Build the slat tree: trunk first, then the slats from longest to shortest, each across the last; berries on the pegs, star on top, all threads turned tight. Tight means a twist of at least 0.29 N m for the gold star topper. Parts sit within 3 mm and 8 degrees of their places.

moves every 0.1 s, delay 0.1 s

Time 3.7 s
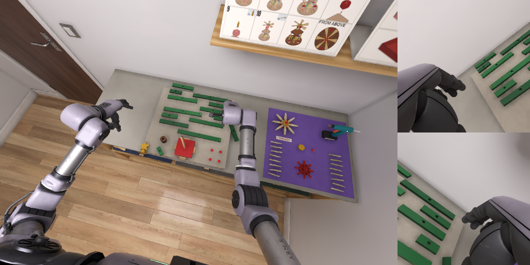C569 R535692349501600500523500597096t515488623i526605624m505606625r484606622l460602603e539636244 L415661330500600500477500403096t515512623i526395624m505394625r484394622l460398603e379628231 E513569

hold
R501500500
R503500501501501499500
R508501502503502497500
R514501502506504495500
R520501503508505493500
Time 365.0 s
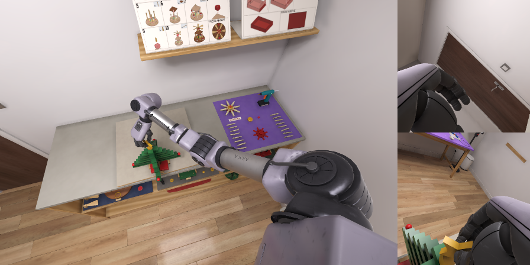C558 R431672346500600500435500424004t515539622i521557623m505558624r488542557l473539553e501626312 L389637210437572527557568453042t515482624i523424625m505425625r487424622l466424609e498653153 E440558

R501501499500555501500t506533482r500501499l500501499
R500500499500558501500
R499500499500558501500
R499500499500558500500
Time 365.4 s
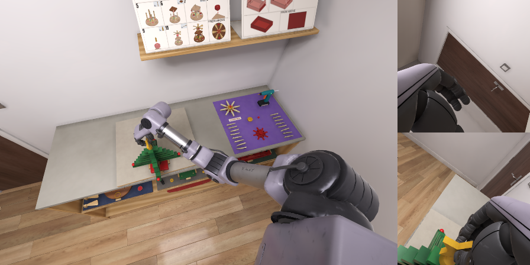C558 R431673346500600500400500493004t515539622i521557623m505558624r488543556l472540551e514640302 L389637210437572527557567453042t515482624i523424625m505425625r487424622l466424609e498653153 E440558

R499500500501557500500
R499500500501558500500
R499500500501558499500
R499500500501557499500
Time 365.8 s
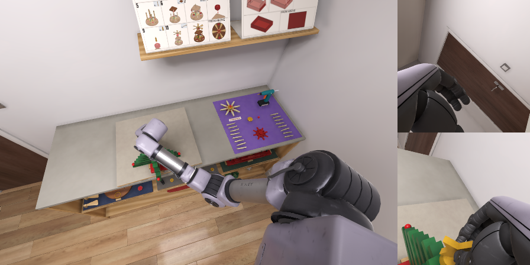C558 R431673346499600499428500569004t515539622i521557623m505558624r488543556l472540551e511645283 L389637210437572527557567453042t515482624i523424625m505425625r487424622l466424609e498653153 E440558

R499500499501557499500
R499500500501557499500
R499500500500557499500
R499500500500555499500
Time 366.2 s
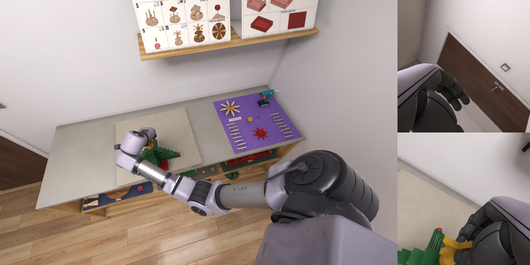C558 R431673346499600500502500600004t515539622i521557623m505558624r488543556l472540551e500639276 L389637210436572527557568453042t515482624i523424625m505425625r487424622l466424609e499653153 E440558

R500499500500547499500
R500499499500535499500t505525488i499488495m500487493
R500499500500520499500t501509497i500496499m500495498
Rt499500500i500501500m500501500
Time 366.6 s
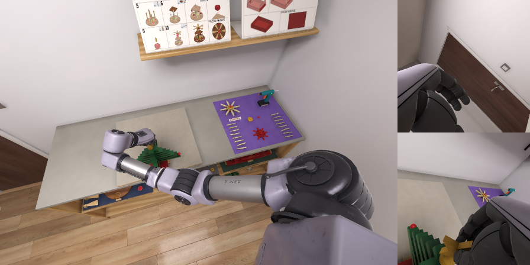C558 R431673346499600500559500581005t515539622i521558624m505558624r488543556l472540551e487628282 L389637210436572527557568453042t515482624i523424625m505425625r487424622l466424609e499653153 E440558

Rt500499500
hold
Ri500500499m500500499
R500499500t500499500i500502500m500502500
R500491499t500493500i501507501m500506500r500499502l500499502
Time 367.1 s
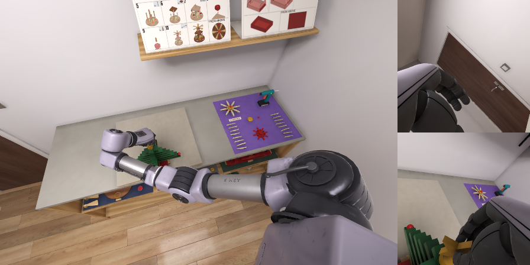C558 R431672346500600500561500580009t515536623i522560623m505561624r488543556l472540551e486626283 L389637210437572527557568453042t515482624i523424625m505425625r487424622l466424609e498653153 E440558

R500484500500497500500t500490501i501508501m500507501r500499505l500499504
R500488500500477500500t500492501m500504501r500497506l500499505
R500497500500456500500i500502501r500498506l500499504
R502502498500445499500t500499501i500500501r500499505l500499504
